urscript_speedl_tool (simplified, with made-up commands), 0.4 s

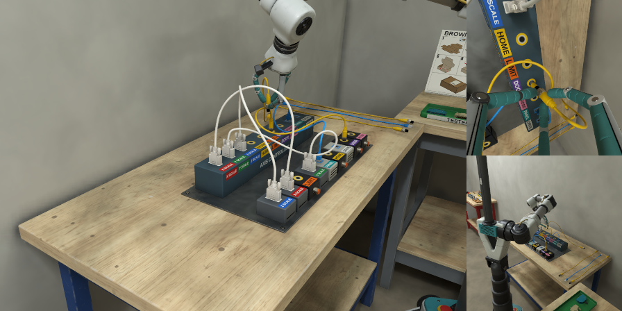R 102 345 1146, -12 83 54, -20 -56 81, 17, tips 0 -19 199, 12 6 202, -11 6 202. Base. Camera 532, 0 41 91, 100 0 0

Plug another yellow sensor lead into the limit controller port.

speedl(in_tool([0.019, -0.066, 0.091, -0.02, 0.01, 0.01]), a=5)
rq_move(252)
set_thumb([0.000, 0.000, 0.000])
set_index([0.000, 0.000, 0.000])
set_middle([0.000, 0.000, 0.000])
set_base([0.000, 0.000, 0.000])
